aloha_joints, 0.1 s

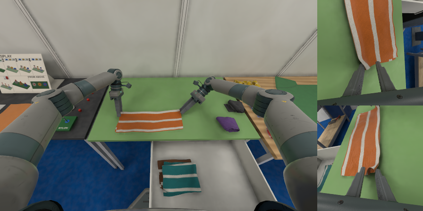R joints 72 31 -97 54 137 -76 -73, 652 -162 832, -33 67 -67, 90 2 -43, 29. L joints 70 28 -80 60 89 -104 -57, 628 266 833, -45 0 -89, -89 -2 45, 33. Torso joints 744. Base. Head 0 48. Camera 136 0 1467, 67 0 -75, 0 -100 0
[1.218, 0.488, -1.404, 1.043, 1.545, -1.810, -0.994, 0.26, 1.259, 0.540, -1.697, 0.935, 2.390, -1.333, -1.280, 0.23, 0.744, 0.000, 0.000, 0.000, 0.001, 0.838]

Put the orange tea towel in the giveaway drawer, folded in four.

[1.234, 0.487, -1.400, 1.024, 1.524, -1.791, -1.016, 0.26, 1.284, 0.557, -1.714, 0.944, 2.370, -1.322, -1.298, 0.23, 0.744, 0.000, 0.000, 0.000, 0.001, 0.838]
